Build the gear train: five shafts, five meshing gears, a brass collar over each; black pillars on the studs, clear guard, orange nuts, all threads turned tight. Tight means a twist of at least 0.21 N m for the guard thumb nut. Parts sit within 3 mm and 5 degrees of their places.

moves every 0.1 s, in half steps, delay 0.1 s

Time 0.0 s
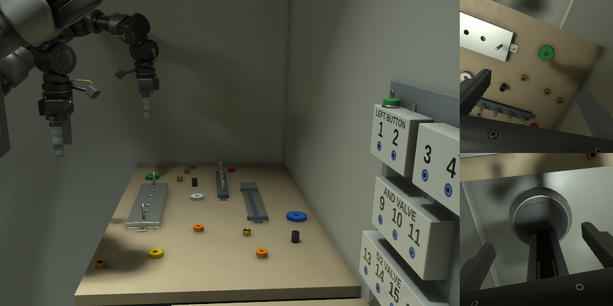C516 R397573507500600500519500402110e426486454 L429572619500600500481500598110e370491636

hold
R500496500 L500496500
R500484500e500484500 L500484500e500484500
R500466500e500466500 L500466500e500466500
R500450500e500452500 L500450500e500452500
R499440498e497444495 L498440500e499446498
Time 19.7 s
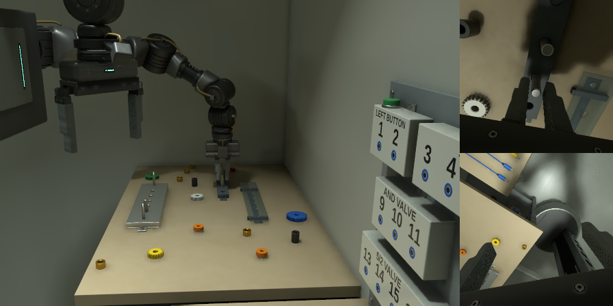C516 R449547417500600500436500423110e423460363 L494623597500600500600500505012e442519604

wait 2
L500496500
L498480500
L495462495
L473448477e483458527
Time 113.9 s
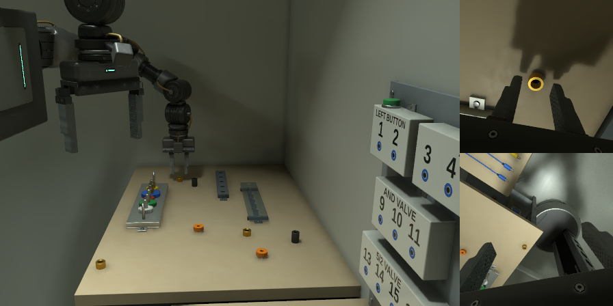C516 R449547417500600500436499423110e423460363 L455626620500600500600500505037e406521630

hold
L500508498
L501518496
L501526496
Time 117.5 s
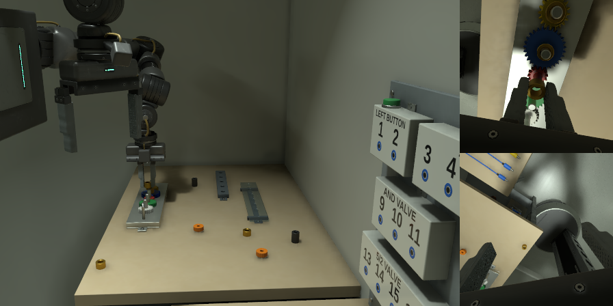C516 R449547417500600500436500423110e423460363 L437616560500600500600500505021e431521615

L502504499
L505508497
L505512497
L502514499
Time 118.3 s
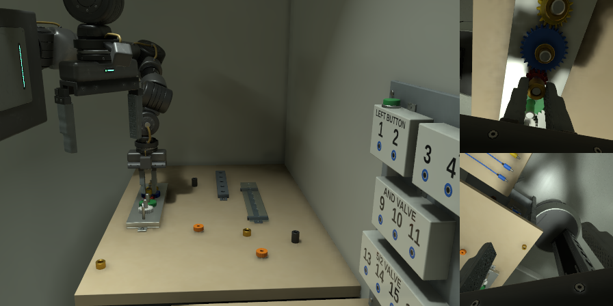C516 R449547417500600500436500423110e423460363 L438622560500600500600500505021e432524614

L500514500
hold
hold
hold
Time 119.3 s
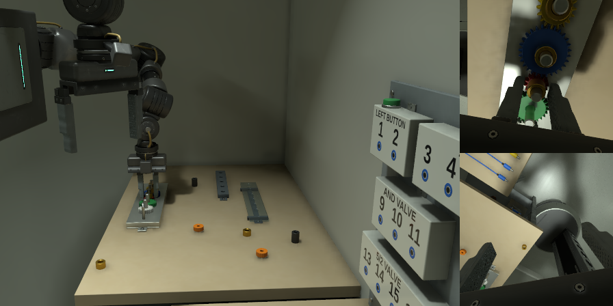C516 R449547417500600500436500423110e423460363 L438624560500600500600500505031e431527614

L500474500
L510454492
L528442478
L555452463500500500506e545460462
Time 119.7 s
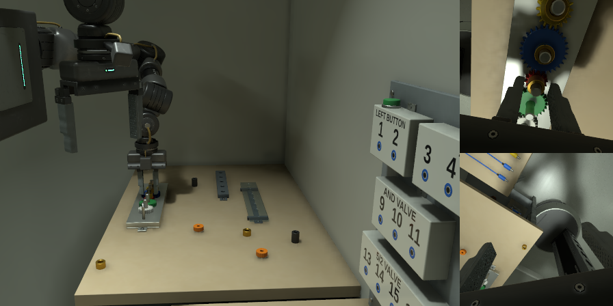C516 R449547417500600500436499423110e423460363 L439620560500600500600500506031e432524614

L578476446e561474441
L593502437
L598512432
L597514434
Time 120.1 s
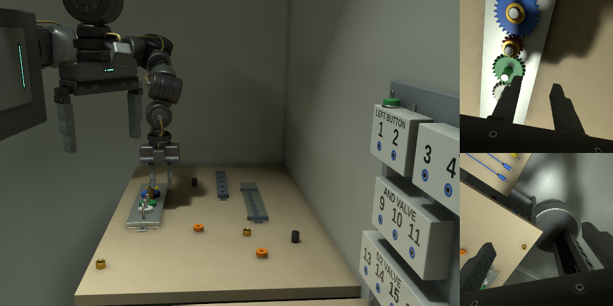C516 R449547417500600500436500423110e423460363 L452615551500600500600500506037e441519605

L598512432
L596510434
L596510432
L597512434e545504404
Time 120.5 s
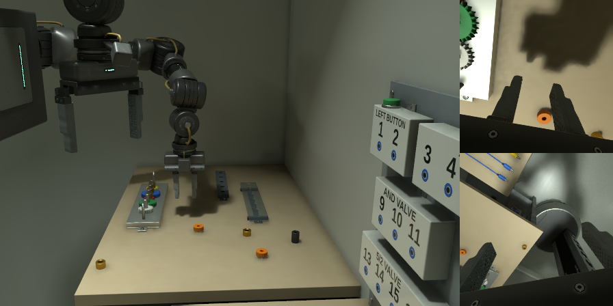C516 R449547417500600500436499423110e423460363 L470617538500600500600500506037e452521589

L598512432
L600512433
L597512434
L597512434
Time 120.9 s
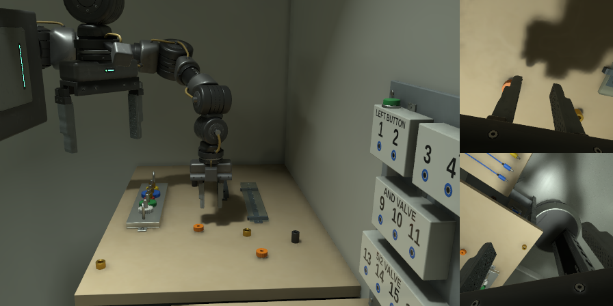C516 R449547417500600500436499423110e423460363 L489619526500600500600500506037e460523571

L595514436
L578518444
L553526464
L527526484
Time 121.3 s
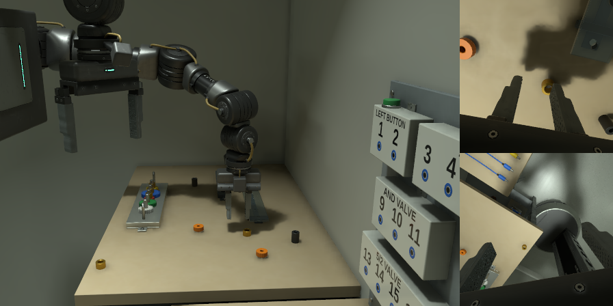C516 R449547417500600500436499423110e423460363 L507622514499600499600501505037e463526548

hold
hold
L500500502
hold
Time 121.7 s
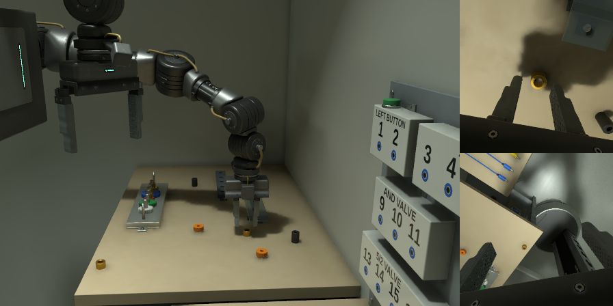C516 R449547417500600500436500423110e423460363 L510625512500600500600500505037e463529541

L500502498
L500510498
L500518500
L502528500
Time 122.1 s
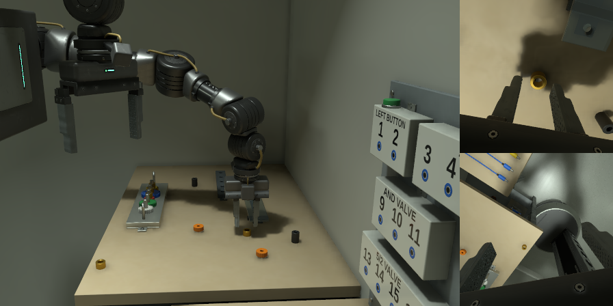C516 R449547417500600500436500423110e423460363 L510626511500600500600500506037e463530540

L504530499
L503524497
L502514499
hold
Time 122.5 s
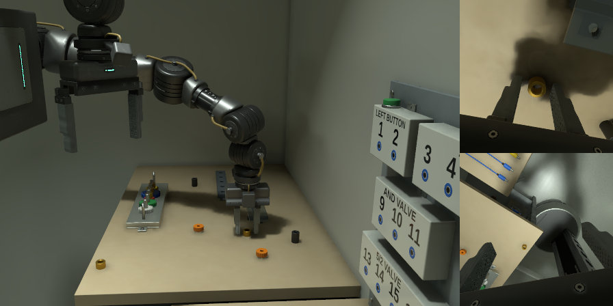C516 R449547417500600500436500423110e423460363 L511631511500600500600500506037e462534537

hold
hold
L500500500500500500463
hold
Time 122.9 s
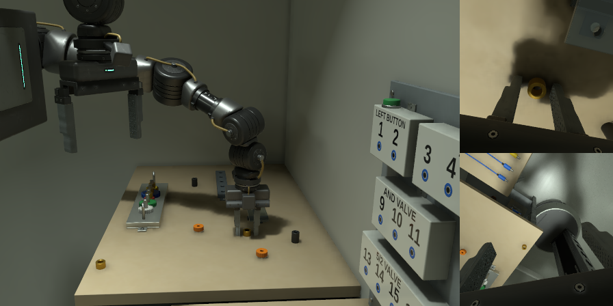C516 R449547417500600500436500423110e423460363 L511632511500600500600500506037e462534536

hold
hold
hold
hold
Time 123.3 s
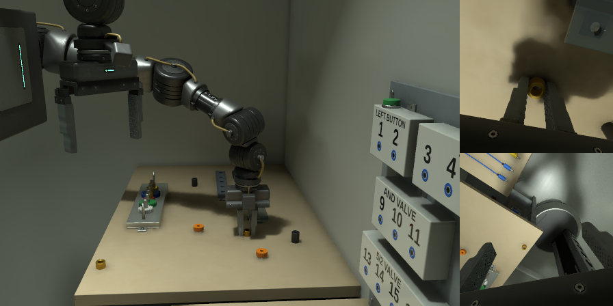C516 R449547417500600500436500423110e423460363 L511632511500600500600500505021e462534536

L498490501
L493474502
L473462516
L442460535
L413464550
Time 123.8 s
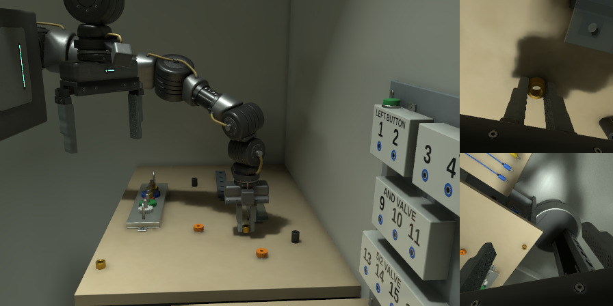C516 R449547417500600500436500423110e423460363 L509628512500600500600500506021e463531541

L398470558
L394476559
L392480559e475484607
L392480557
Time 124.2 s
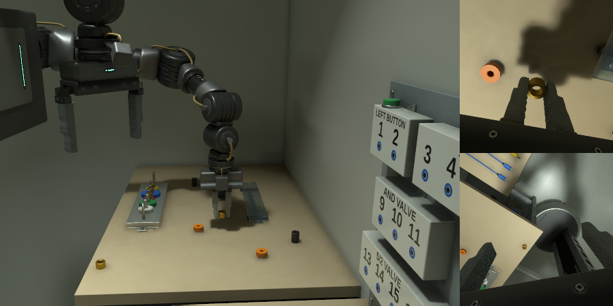C516 R449547417500600500436499423110e423460363 L492622522501600500600499506021e460527567

L389480560
L391480561
L391482561e461490579
L391482561e461482571
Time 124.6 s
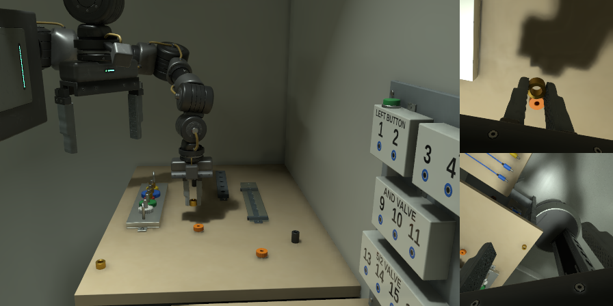C516 R449547417500600500436500423110e423460363 L472618532501600500600499505021e454524585

L392482559e460480568
L392482559
L392482559
L408492551e464486544
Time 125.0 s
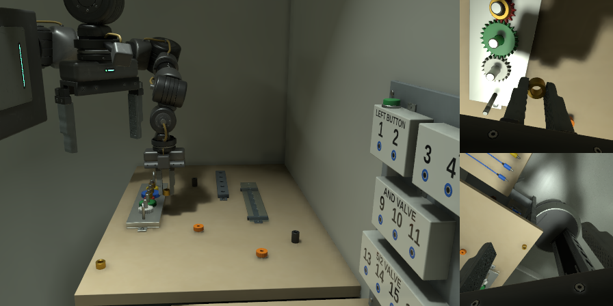C516 R449547417500600500436500423110e423460363 L452615543501600500600499505021e446521599

L440510534e480490522
L469518517
L488514505
hold
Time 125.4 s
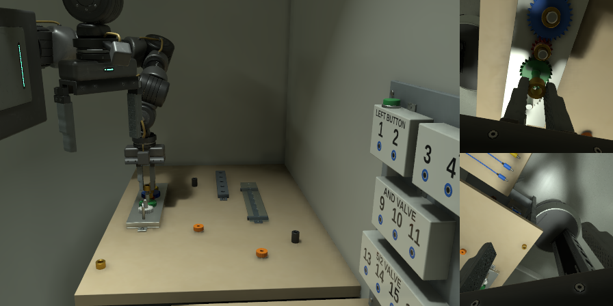C516 R449546417500600500436500423110e423460363 L438615551501600500600499506021e441520605

L500500500
hold
hold
L502504499
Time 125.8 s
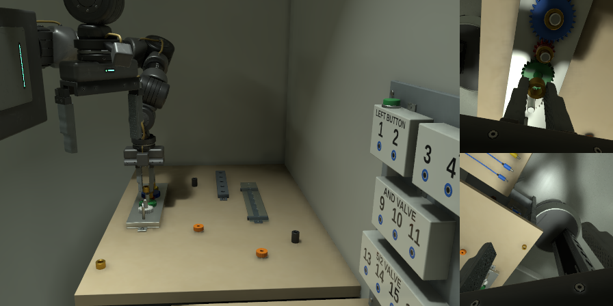C516 R449547417500600500436500423110e423460363 L438616551500600500600500506021e440521606

L505508495
L505512495
L502516499
L498524500
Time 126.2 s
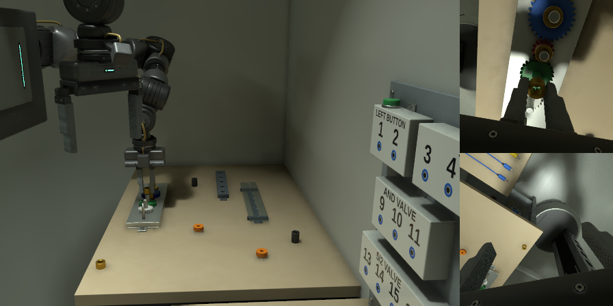C516 R449547417500600500436500423110e423460363 L439617550500600500600500506021e441521605

L498532501
L498532500
L500526500
hold
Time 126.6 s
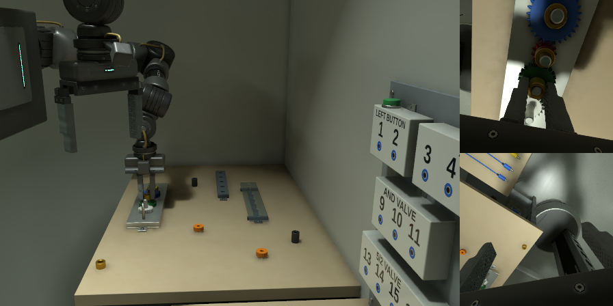C516 R449547417500600500436500423110e423460363 L438623550500600500600500505021e441525605

hold
hold
L500500500500500500510
hold
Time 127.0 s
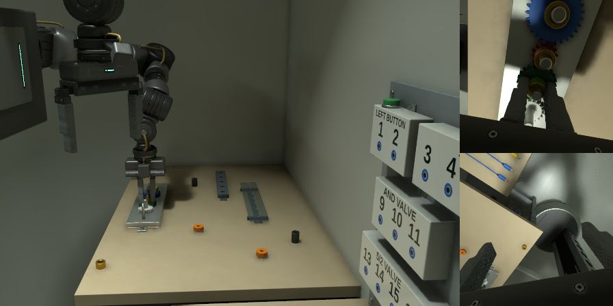C516 R449547417500600500436500423110e423460363 L439624550500600500600500505021e440527604

hold
hold
hold
hold
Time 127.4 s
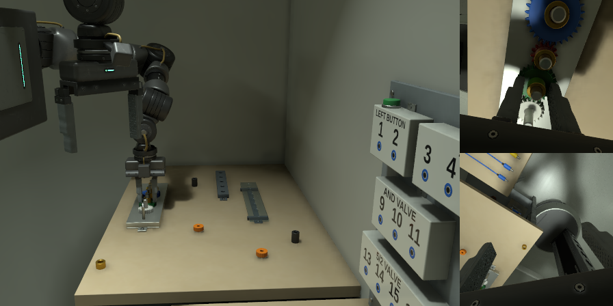C516 R449547417500600500436500423110e423460363 L439624550500600500600500505031e440527604

L498492500
L498474500
L499448496
L498422485
L492424459500500500506
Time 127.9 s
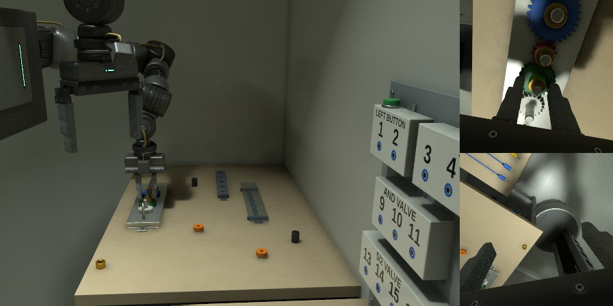C516 R449547417500600500436499423110e423460363 L438620550500600500600500506031e441524605

L486450424e566460414
L481484396e588470368
L480506383e584488342
L480514383
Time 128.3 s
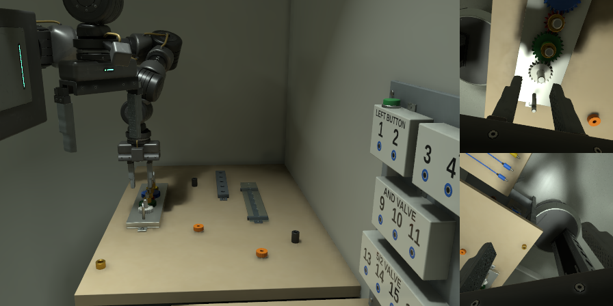C516 R449547417500600499436499423110e423460363 L436610538501600499600499506037e451516591

L478518383
L476518384
L476516384
L476516384
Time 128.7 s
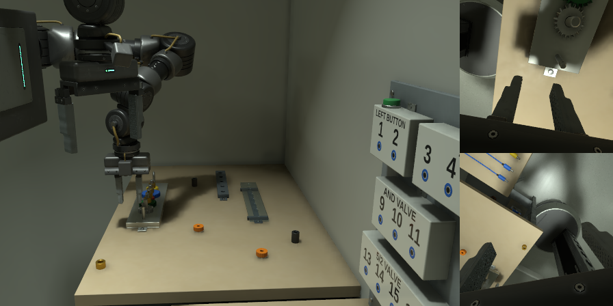C516 R449547417500600500436499423110e423460363 L433613516500600500600500506037e462519562

L480516385e503516369
L478518383e494500362
L478518383e487492365
L479522387e479500375
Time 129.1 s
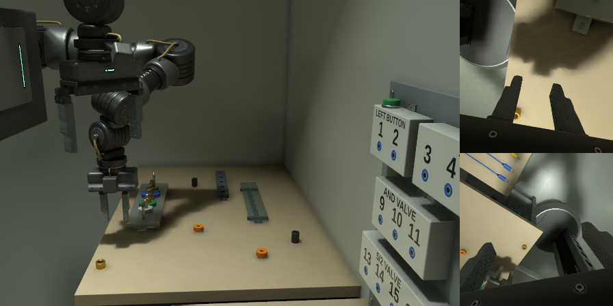C516 R449547417500600500436499423110e423460363 L429616494500600500600500506037e464522536

L480528394
L483534413
L491540448
L497534481e490540489
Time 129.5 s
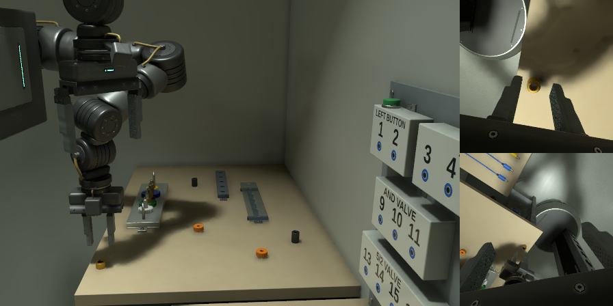C516 R449547417500600500436500423110e423460363 L425621474500600500600500506037e459524515

L500520498e495530503
L500506502e497516503
hold
hold
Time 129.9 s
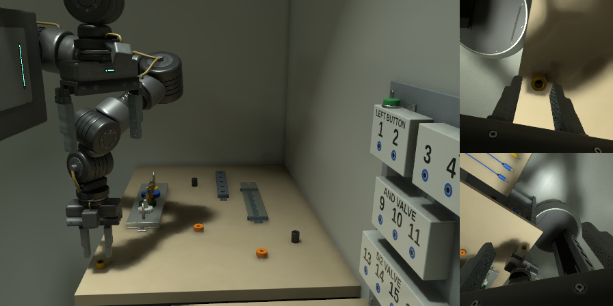C516 R449547417500600500436499423110e423460363 L425626471500600500600500506037e458529514

L503508497
L505516495
L505526497
L502530499
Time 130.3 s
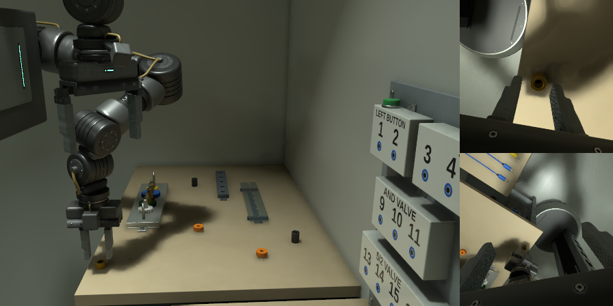C516 R449547417500600500436500423110e423460363 L425627471500600500600500506037e458531514

L502524500
L500514500
hold
L500502500
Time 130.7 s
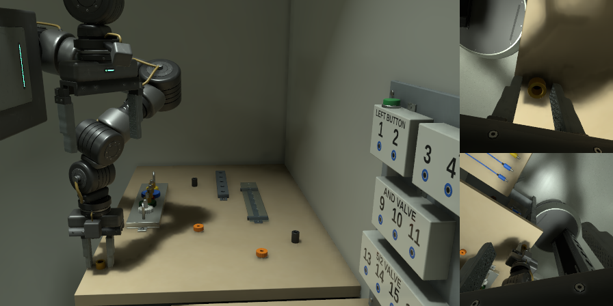C516 R449547417500600500436500423110e423460363 L426632470500600500600500506037e457534514

hold
L500500500500500500463
hold
hold
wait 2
